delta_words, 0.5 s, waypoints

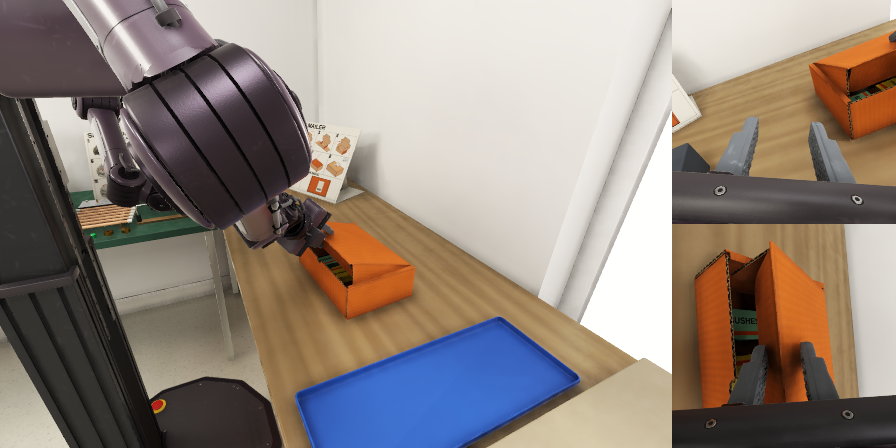R -27 347 662, 39 59 71, 59 -75 30, 29. L -216 318 787, 91 25 33, 22 38 -90, 44. Base. Camera 465, 0 43 90, 100 -1 0

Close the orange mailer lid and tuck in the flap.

R left 1 down 5 near 2 tipaway 1 tipright 2 open 15 L left 61 up 13 away 64 tipaway 22 cw 14 tipleft 14 B500500500
